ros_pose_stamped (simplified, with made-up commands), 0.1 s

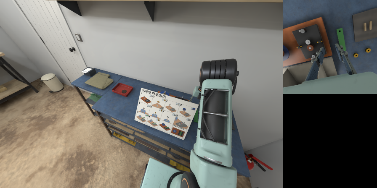R 633 -61 896, 4 0 -100, -4 -100 0, 45. Base. Camera -5 166 1542, 65 26 -71, 37 -93 0
pose: {position: {x: 0.6328, y: -0.0613, z: 0.8961}, orientation: {x: 1.000, y: -0.019, z: 0.022, w: 0.001}}
gripper: {position: 0.0449}
base: {forward: 0.0000, left: 0.0000, turn_left: 0.000}

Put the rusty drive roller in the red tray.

pose: {position: {x: 0.6429, y: -0.0142, z: 0.9211}, orientation: {x: 0.999, y: -0.019, z: 0.032, w: 0.002}}
